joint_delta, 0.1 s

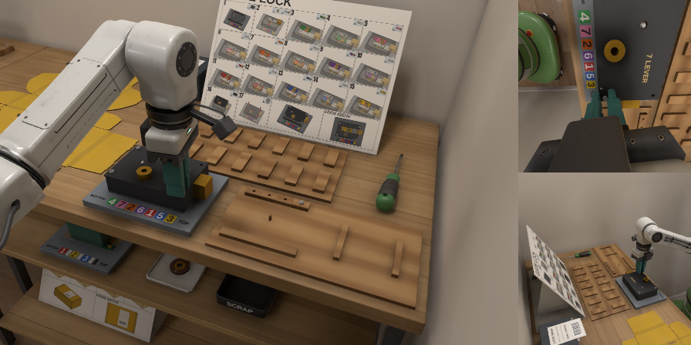R joints -123 19 118 122 -18 -112 -106, 616 38 921, 0 0 -100, 97 23 0, 14. Torso joints 608. Base. Camera 155 -299 1368, 74 31 -60, 41 -91 4

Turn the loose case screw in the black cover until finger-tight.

R450481531506523491307486
